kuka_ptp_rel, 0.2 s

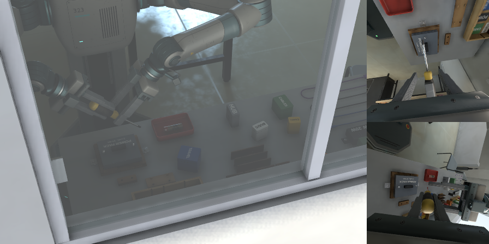R joints 93 46 -77 111 -64 62 -116, 554 -55 207, -1 70 -71, 0 71 70, 29. L joints 106 35 -97 110 117 -48 -21, 554 -27 191, 0 -66 -75, 100 0 0, 70. Torso joints 596. Base. Camera 1875 -185 1446, -68 19 -70, 28 96 -1

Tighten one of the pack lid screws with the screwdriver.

R: PTP_REL {A1 2.45, A2 -1.02, A3 -1.88, A4 -0.52, A5 -0.41, A6 1.82, A7 6.87}
R: GRIP(0.0)
L: PTP_REL {A1 0.59, A2 2.66, A3 -0.04, A4 0.47, A5 1.84, A6 -1.28, A7 -2.41}
